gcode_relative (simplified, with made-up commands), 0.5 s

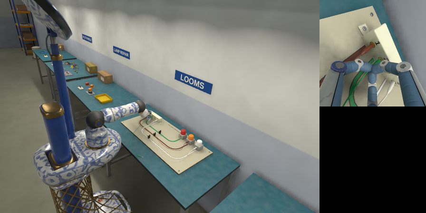R 711 278 37, 73 2 -68, 36 -86 36, 1, tips 0 -10 133, 4 2 130, -9 4 133. Base. Camera -326 -1014 1022, 59 66 -46, 76 -64 6

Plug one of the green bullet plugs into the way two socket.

G91 G1 X6.9 Y-0.1 Z0.6 A0.0 B0.0 C0.0 S0.0
M100 (thumb) 0.0 -1.9 1.1
M100 (index) 1.5 1.0 1.9
M100 (middle) -1.9 2.0 1.8
